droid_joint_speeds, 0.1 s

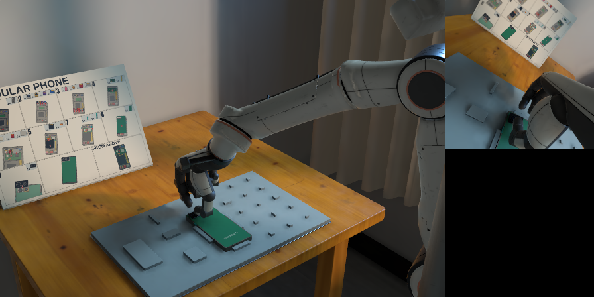R joints -33 7 115 -36 32 37, 559 299 779, -2 2 -100, 98 18 -2, 10, tips 24 44 155, 25 89 157, 9 62 105, -14 57 94, -30 55 84. Torso joints 283. Camera -494 671 1511, 82 -35 -45, -39 -92 0

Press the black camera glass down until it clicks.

[-0.07, 0.01, 0.08, -0.62, -0.10, 0.63, 0.93, 0.000, 0.000, 0.000, 0.000, 0.000, 0.000, 0.000, 0.000, 0.000, 0.000, 0.000, 0.000, 0.000, 0.000, 0.000, 0.000]
